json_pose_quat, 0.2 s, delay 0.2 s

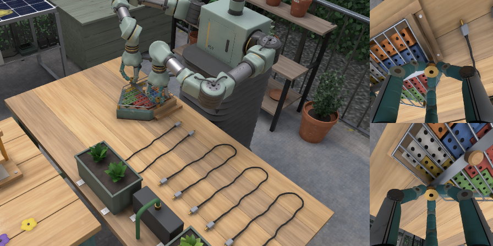R 426 -220 101, 0 0 -100, 97 26 0, 22, tips 0 -19 146, 16 9 146, -17 10 146. L 426 -32 100, 0 1 -100, -8 100 1, 22, tips 0 19 146, 17 -9 146, -17 -9 146. Base. Camera 1223 887 1053, -55 -51 -67, -73 68 8
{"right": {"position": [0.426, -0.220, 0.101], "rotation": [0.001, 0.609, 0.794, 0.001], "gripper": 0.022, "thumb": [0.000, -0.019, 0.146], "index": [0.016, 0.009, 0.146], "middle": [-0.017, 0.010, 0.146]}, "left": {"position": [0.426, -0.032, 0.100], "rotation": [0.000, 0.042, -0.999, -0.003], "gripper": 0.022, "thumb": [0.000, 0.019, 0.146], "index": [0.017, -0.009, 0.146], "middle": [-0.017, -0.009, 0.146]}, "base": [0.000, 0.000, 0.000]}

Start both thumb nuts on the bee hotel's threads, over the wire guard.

{"right": {"position": [0.427, -0.220, 0.097], "rotation": [0.001, 0.720, 0.694, 0.000], "gripper": 0.007, "thumb": [0.000, -0.011, 0.143], "index": [0.006, 0.003, 0.141], "middle": [-0.007, 0.005, 0.142]}, "left": {"position": [0.426, -0.032, 0.097], "rotation": [0.000, -0.100, -0.995, -0.004], "gripper": 0.007, "thumb": [0.000, 0.011, 0.143], "index": [0.006, -0.003, 0.141], "middle": [-0.005, -0.003, 0.141]}}
